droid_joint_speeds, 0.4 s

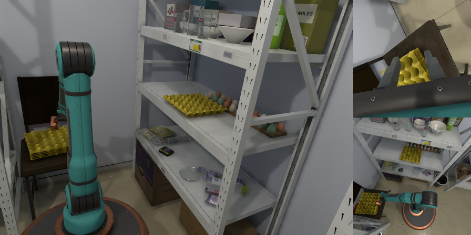R joints -17 -5 139 -50 27 -29, 579 72 698, 51 -21 -84, -86 0 -52, 46. Base. Camera -827 -140 1410, 89 -24 -39, -22 -97 10

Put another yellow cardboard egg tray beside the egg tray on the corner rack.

[-0.29, 0.28, -0.02, -0.43, -0.27, 0.28, 0.58, 0.000, 0.000, 0.000]
